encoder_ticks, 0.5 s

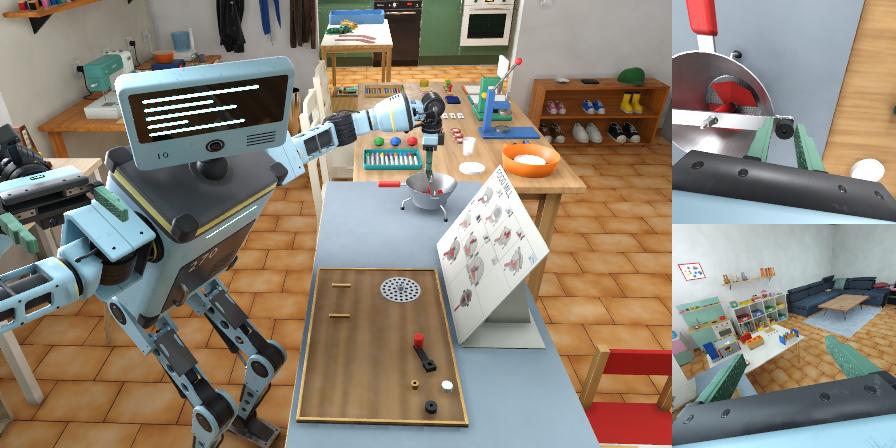R joints 91 93 19 133 84 -91 -139, 340 -418 492, 98 -13 -17, -12 -99 9, 110. L joints 58 90 -10 57 -98 102 168, 345 775 121, 1 0 -100, -37 93 0, 30. Torso joints 303. Base. Camera 941 -700 823, -48 71 -51, 84 54 -3
3086,3101,2270,3567,3006,1010,462,110,2711,3074,1939,2702,935,3213,3961,30,303,0,0,2048

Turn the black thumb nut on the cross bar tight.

3086,3102,2270,3567,3006,1011,462,110,2719,3065,1947,2694,918,3222,3948,16,303,0,0,2048
